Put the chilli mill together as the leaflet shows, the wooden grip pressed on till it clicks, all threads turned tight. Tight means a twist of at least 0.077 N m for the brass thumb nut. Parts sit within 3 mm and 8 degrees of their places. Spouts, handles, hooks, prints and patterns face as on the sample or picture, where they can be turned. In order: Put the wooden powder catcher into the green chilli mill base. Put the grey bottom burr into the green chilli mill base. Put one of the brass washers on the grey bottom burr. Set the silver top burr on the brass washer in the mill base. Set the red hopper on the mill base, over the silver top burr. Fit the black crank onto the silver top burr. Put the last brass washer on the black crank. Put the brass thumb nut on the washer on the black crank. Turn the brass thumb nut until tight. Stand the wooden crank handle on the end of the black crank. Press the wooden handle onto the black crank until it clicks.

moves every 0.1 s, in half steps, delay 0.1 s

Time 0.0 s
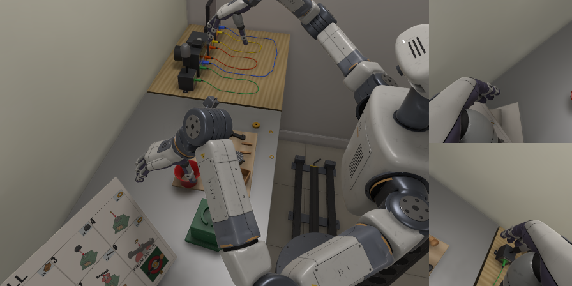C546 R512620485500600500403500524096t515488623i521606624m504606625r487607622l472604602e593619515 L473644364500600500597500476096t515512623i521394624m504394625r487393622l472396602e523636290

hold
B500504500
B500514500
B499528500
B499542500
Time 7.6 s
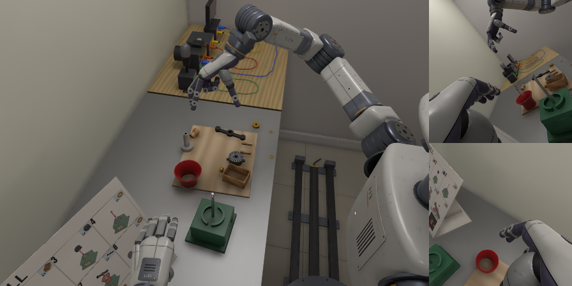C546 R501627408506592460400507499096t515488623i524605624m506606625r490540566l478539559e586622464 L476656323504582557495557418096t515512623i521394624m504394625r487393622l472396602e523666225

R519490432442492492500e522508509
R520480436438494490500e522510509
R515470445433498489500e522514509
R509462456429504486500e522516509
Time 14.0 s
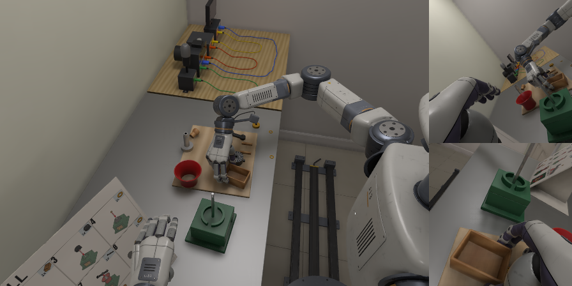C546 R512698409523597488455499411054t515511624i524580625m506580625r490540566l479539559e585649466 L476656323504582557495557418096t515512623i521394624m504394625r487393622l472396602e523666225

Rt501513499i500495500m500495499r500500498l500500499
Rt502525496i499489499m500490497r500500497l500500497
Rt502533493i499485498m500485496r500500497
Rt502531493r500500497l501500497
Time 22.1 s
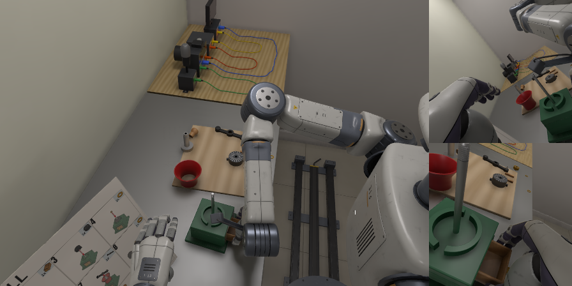C546 R517697356474596509532500595059t515509624i524583625m506583625r490542556l478542551e531621399 L476656323504582557495557418096t515512623i521394624m504394625r487393622l472396602e523666225

Rt500498500m500502500r500499507l501498506
Rt500501500l501500503
R502500500l500500503e501492496
R511500496r500500502l500500502e501492494
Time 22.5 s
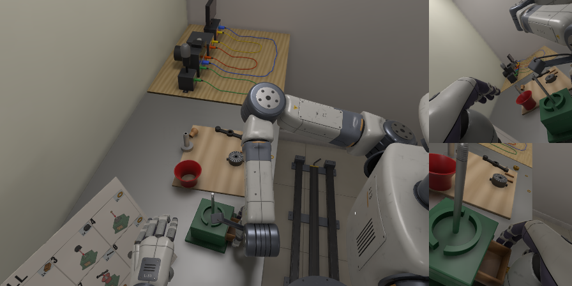C546 R518697356474596509532500595067t515505624i524587625m506588625r490540563l479540556e531621399 L476656323504582557495557418096t515512623i521394624m504394625r487393622l472396602e523666225

R525500492r500500502e497506496
R534500488r500500502e495518497
R536500488l501500501e493530497
R529500491e494530501
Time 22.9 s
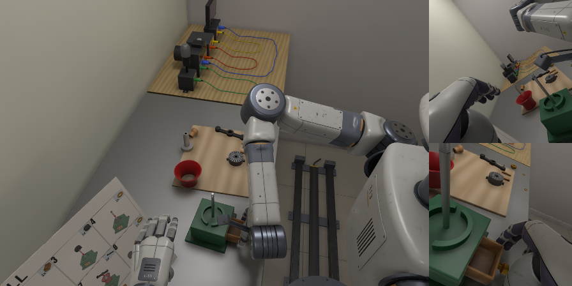C546 R523697354474596508532500595067t515506624i524587625m506587625r490540565l478540558e530623398 L476656323504582557495557418096t515512623i521394624m504394625r487393622l472396602e523666225

hold
R504500499
hold
hold
Rt500512500i500487500m500488500
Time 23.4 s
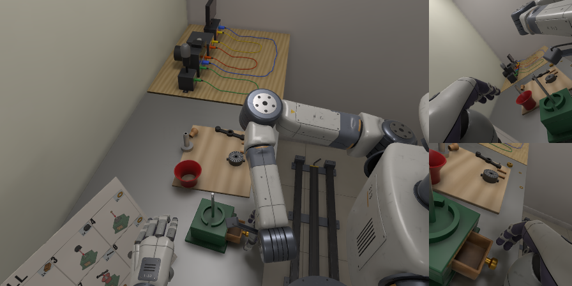C546 R526697353474596509532500595067t515506624i524587625m506587625r490541566l479540559e530625399 L476656323504582557495557418096t515512623i521394624m504394625r487393622l472396602e523666225

R502500500
Rt500511500i499488500m500488500
R500500500t500510500i499493500m500489500
R494500501t500509500i500495500m500495500
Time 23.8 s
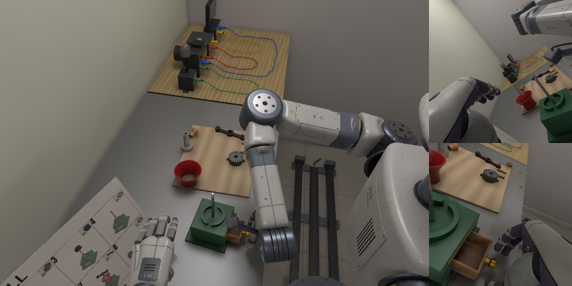C546 R526697353474596509532500595038t515519625i524573625m506572626r490541566l479540559e530625398 L476656323504582557495557418096t515512623i521394624m504394625r487393622l472396602e523666225

R489500504t500503500i500495500m500495500
R487500504t500504500e502492502
R485500505t500507498i500496499m500495498e504482497
R477500508t501517495i499492498m500491497r500500497l500500498e506472497
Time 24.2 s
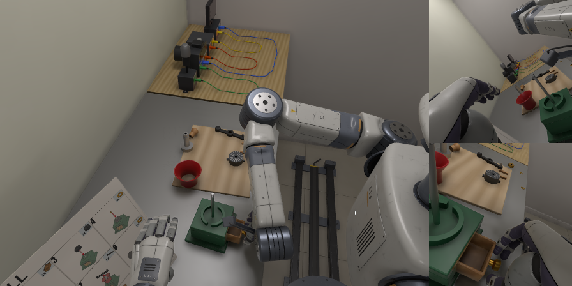C546 R524697354474596508532500595028t515525625i524568625m506568625r490541566l479540559e530625399 L476656323504582557495557418096t515512623i521394624m504394625r487393622l472396602e523666225

R467500512t499500500i500500501m500501500r500499500l500499501e504480501
R466500512t500495502i500502501r500500501e503492506
R471500509t500491503m500505502
R477500508t500496501
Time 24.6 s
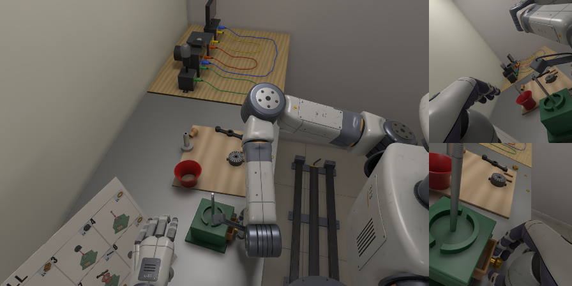C546 R517697356475596509532500595025t515527625i523566625m506567625r490540566l479539560e531621399 L476656323504582557495557418096t515512623i521394624m504394625r487393622l472396602e523666225

R483500505t500499500
R490500504m500499500
hold
hold
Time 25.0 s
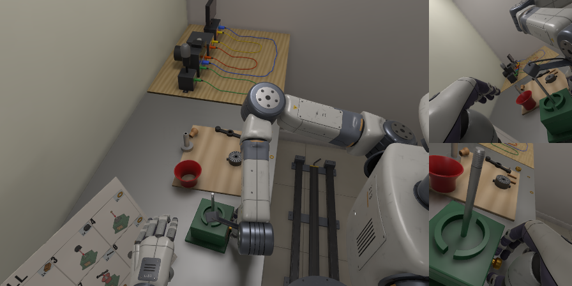C546 R515697357474596509532500595026t515526625i523567625m506567626r490540566l479539560e531621400 L476656323504582557495557418096t515512623i521394624m504394625r487393622l472396602e523666225

hold
R512490500500502500500t500489500i500513500m500512500e505476493
R525482504500504500500t500482500i500520500m500519500e511456490
R536478520500510500500i500516500e514460510
R540478542500516502500
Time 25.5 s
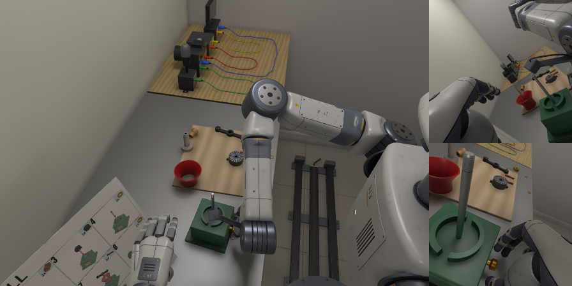C546 R517696357474596509533500594046t515517625i523578626m506578626r490540566l479539560e532617399 L476656323504582557495557418096t515512623i521394624m504394625r487393622l472396602e523666225

R532478572500522502500
R520476594502528502500
R506480607502530502500t500499500e539476587
R496484608502530502500e549456575
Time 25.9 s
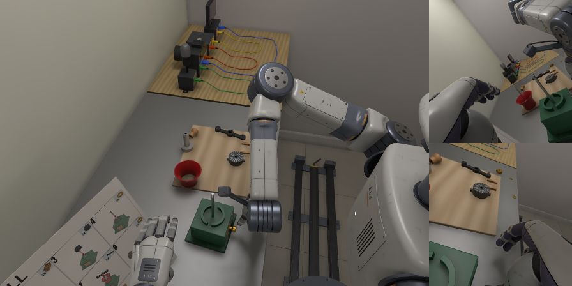C546 R523691370474596513547500588062t515508625i523586626m506586626r490540566l479539560e536612411 L476656323504582557495557418096t515512623i521394624m504394625r487393622l472396602e523666225

R488486610502530502500e550464571
R482490611503530504500e549484573
R481496613503530504500e547500573
R482500612502530502500e546506565
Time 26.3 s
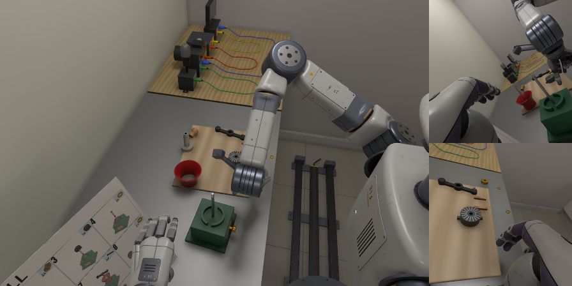C546 R521688396476595520567501575063t515508625i523586626m506586626r490540566l479539560e549606431 L476656323504582557495557418096t515512623i521394624m504394625r487393622l472396602e523666225

R486504612504530501500e543512562
R492508607504528501500e540514554
R497512592504524501500
R502512571502518502500e529522538
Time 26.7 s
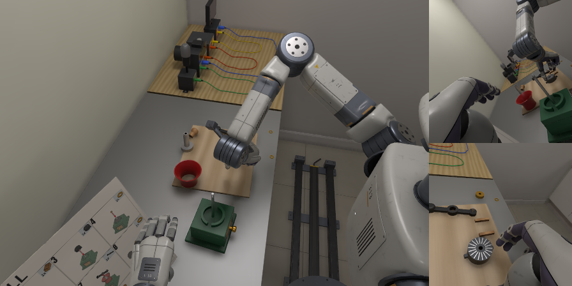C546 R519689416480595526579500561063t515508625i523586626m506586626r490540566l479539560e556608440 L476656323504582557495557418096t515512623i521394624m504394625r487393622l472396602e523666225

R500508538502510502500e516520526
R500502514
hold
hold
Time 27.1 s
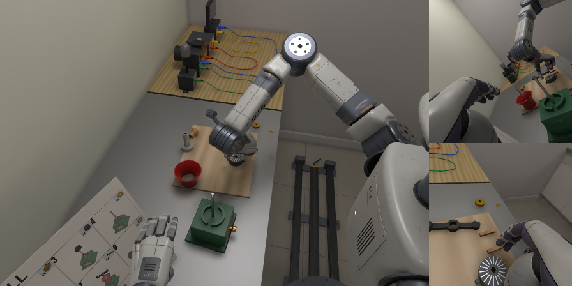C546 R519690426482594528584500554063t515508625i523586626m506586626r490540566l479539560e560611446 L476656323504582557495557418096t515512623i521394624m504394625r487393622l472396602e523666225

hold
R500516500
R502532498
R502536498
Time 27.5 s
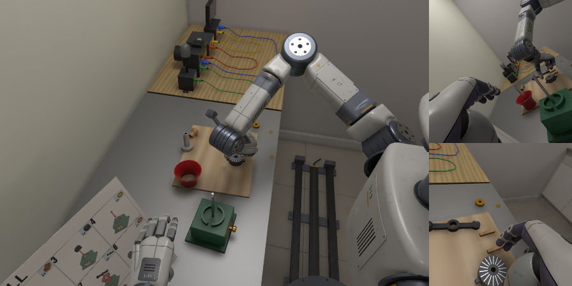C546 R519691426481594529584500554063t515508625i523586626m506586626r490540566l479539560e559612446 L476656323504582557495557418096t515512623i521394624m504394625r487393622l472396602e523666225

R500530500
R500524500
R502522500t500504500i500496500m500495500
R500514500
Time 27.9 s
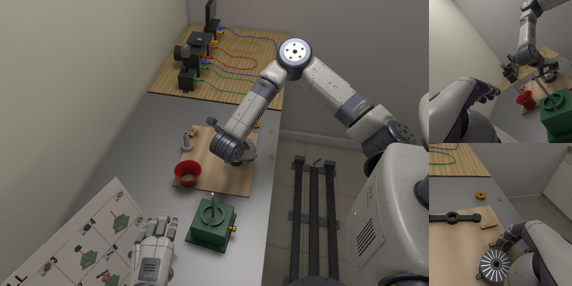C546 R520698426482594529584500554063t515508625i523586626m506586626r490540566l479539560e557616446 L476656323504582557495557418096t515512623i521394624m504394625r487393622l472396602e523666225

Rt500504500i500496500m500495500
Rt500504500i500495500m500495500
R500500500t500504500i500495500m500495500
Rt500504500i500495500m500495500
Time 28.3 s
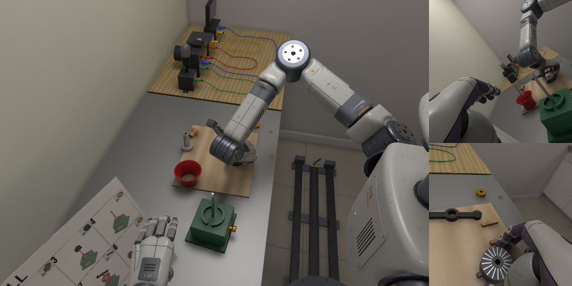C546 R519700426482594529584500554053t515512625i523580626m506580626r490540566l479539560e557617446 L476656323504582557495557418096t515512623i521394624m504394625r487393622l472396602e523666225

Rt500504500i500498500m500494500
Rt500499500i500501500m500494500
Rt500507499i500496499m500497499r500500499l500501499
Rt501516498i499492499m500494498r500500497l501500497
R500494498500502500500t501524495i499489498m500491496l501500497
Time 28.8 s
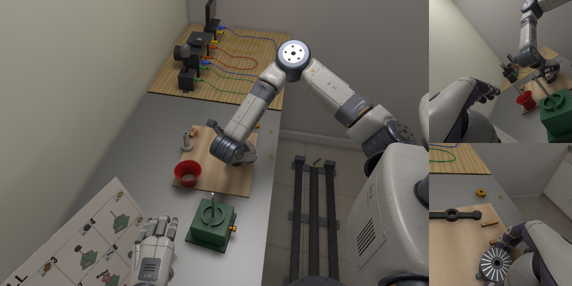C546 R520700426482594529584500554046t515515625i524576625m506575626r490540566l479539559e557617446 L476656323504582557495557418096t515512623i521394624m504394625r487393622l472396602e523666225

R499480494500506500500t501522496r500500497l501500497
R498466486500512500500t502523495i499488498m500488496r500500497l501500497
R496458476500522500500r500500497e493478483
R492452465500530500500r500500497l500500498
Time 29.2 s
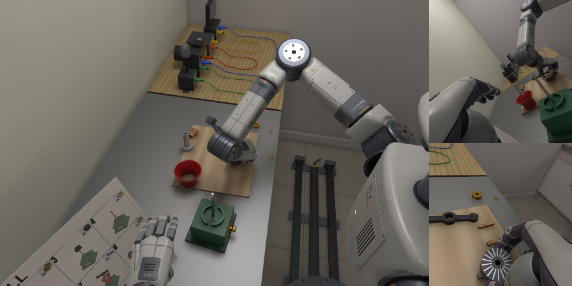C546 R519696424484594529587500549043t515517624i524576625m506575625r490540562l479539555e557616445 L476656323504582557495557418096t515512623i521394624m504394625r487393622l472396602e523666225

R489448459500536500500r500500497l500500498
R488448455500538500500
R488450455500540500500r500501498l500501498
R488452453500540500500
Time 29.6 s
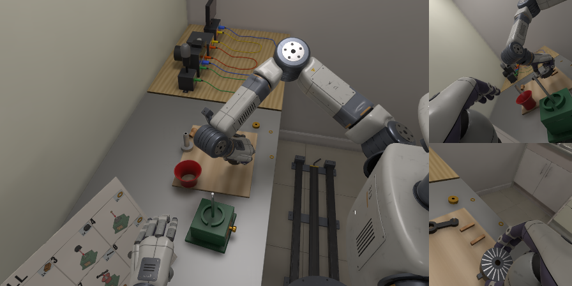C546 R517684415493594533598500521043t515517624i524575625m506575625r490540558l479539553e553611439 L476656323504582557495557418096t515512623i521394624m504394625r487393622l472396602e523666225

R486452454500538500500e483484470
R484454454500538500500m499488497r499501499l500501499e483482468
R484454454500540502500e485482470
R484456452500540500500
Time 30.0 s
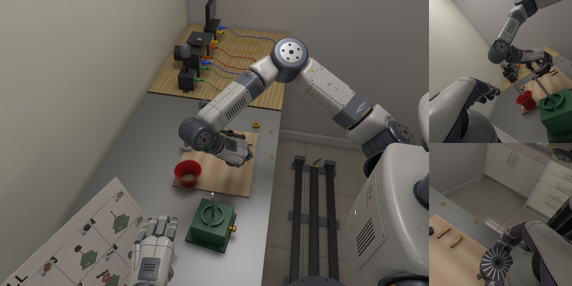C546 R515676407501594534600500497043t515517624i524575625m506575625r490541557l478541552e550609434 L476656323504582557495557418096t515512623i521394624m504394625r487393622l472396602e523666225

R484456452500540500500t503522495r500501499l500501499
R481458450500540500500
R482458452500538500500e489488473
R481458450500538500500e489486471
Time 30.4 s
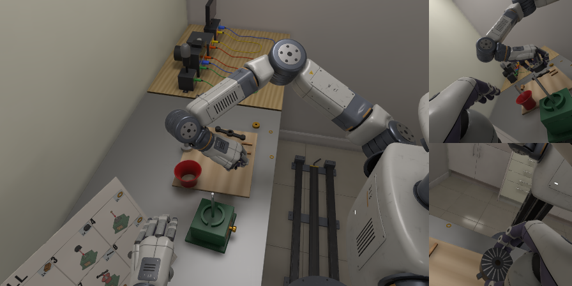C546 R511667395512594532594500465043t515517624i524575625m506574625r490542556l478542551e546607427 L476656323504582557495557418096t515512623i521394624m504394625r487393622l472396602e523666225

R481462450500538500500e489488473
R479464449500540502500e490490475
R479466447500540502500e492492475
R479466447500540500500e491500481
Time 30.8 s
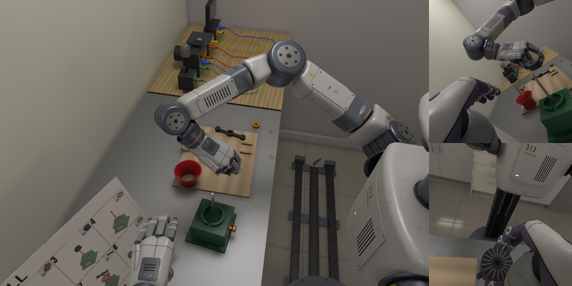C546 R507660386519594528582501443043t515517624i524575625m506574625r490542556l478542551e545605423 L476656323504582557495557418096t515512623i521394624m504394625r487393622l472396602e523666225

R479468447500540500500e488510488
R477472447500540500500e488516492
R479478445500538500500e487520492
R478482443500538500500e485526494
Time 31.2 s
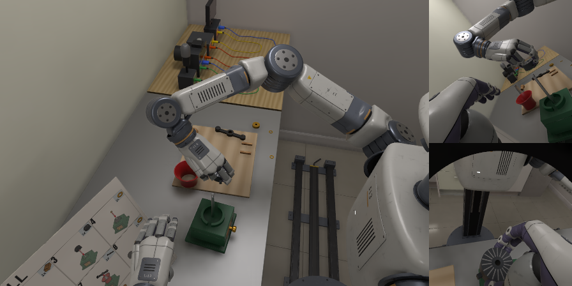C546 R503655375526594522563500422043t515517624i524575625m506574625r490542556l478542551e542606420 L476656323504582557495557418096t515512623i521394624m504394625r487393622l472396602e523666225

R478488443500538500500e488530498
R481498450500534500500e488530498
R485504462500526500500e492524499
R492506477500516502500
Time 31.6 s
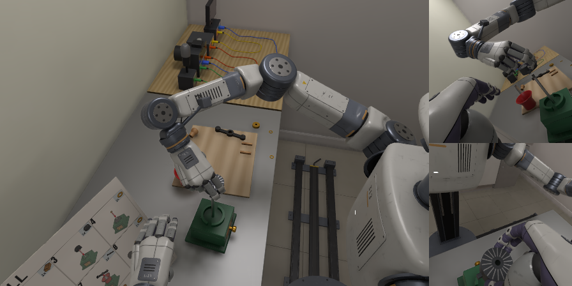C546 R499654363532594514540501408043t515517624i524575625m506574625r490542556l478542551e539613419 L476656323504582557495557418096t515512623i521394624m504394625r487393622l472396602e523666225

hold
R502498498500502500500
hold
hold
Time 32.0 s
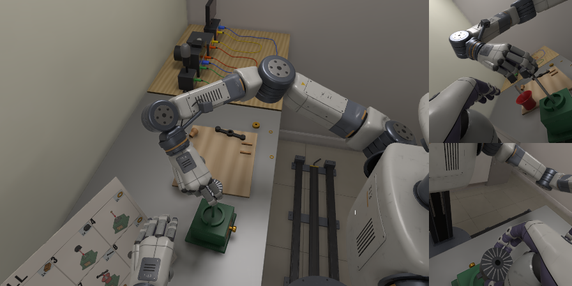C546 R498654361532594513537501407043t515517624i524575625m506574625r490542556l478542551e539614419 L476656323504582557495557418096t515512623i521394624m504394625r487393622l472396602e523666225

R500500502498500500500
R500504502496502501500e500516512
R502508502e498522512
R502512500e497522509
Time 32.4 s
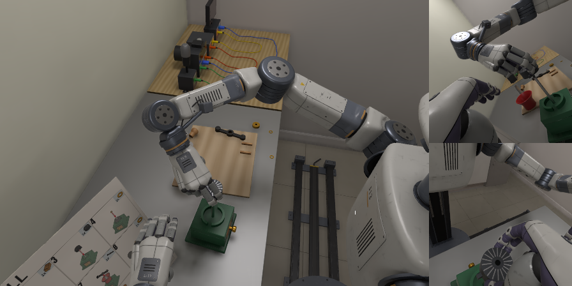C546 R499656362532594511536499407043t515517624i524575625m506574625r490542556l478542551e539617421 L476656323504582557495557418096t515512623i521394624m504394625r487393622l472396602e523666225

R500512500e496514503
R500510498e498510502
Re500502500
R502500500
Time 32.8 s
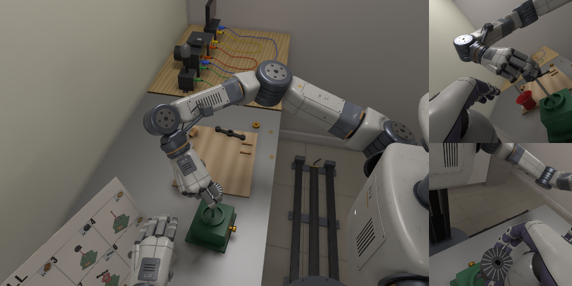C546 R499658361532594511536499407043t515517624i524575625m506574625r490542556l478542551e538619421 L476656323504582557495557418096t515512623i521394624m504394625r487393622l472396602e523666225

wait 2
R500496500
R500510500
R500534500
R500558500e497524507
